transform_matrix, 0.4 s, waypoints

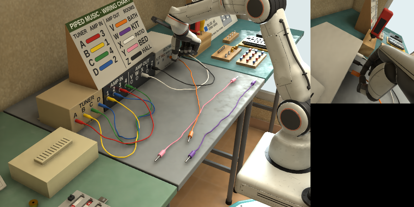R 679 -315 47, 19 0 -98, -1 -100 0, 0, tips 23 56 155, 26 75 157, 9 62 102, -14 57 90, -30 56 81. Base. Camera -89 1112 800, 45 -72 -52, -85 -53 0
matrix: 0.982 -0.007 0.188 0.679 -0.006 -1.000 -0.003 -0.315 0.188 0.002 -0.982 0.047; gripper: 0.000; thumb: 0.023 0.056 0.155; index: 0.026 0.075 0.157; middle: 0.009 0.062 0.102; ring: -0.014 0.057 0.090; little: -0.030 0.056 0.081
base: 0.000 0.000 0.000

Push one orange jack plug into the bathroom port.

matrix: 0.982 -0.004 0.190 0.693 -0.003 -1.000 -0.003 -0.314 0.190 0.002 -0.982 0.048; thumb: 0.025 0.064 0.151; index: 0.028 0.068 0.153; middle: 0.009 0.062 0.094; ring: -0.014 0.058 0.084; little: -0.030 0.058 0.077
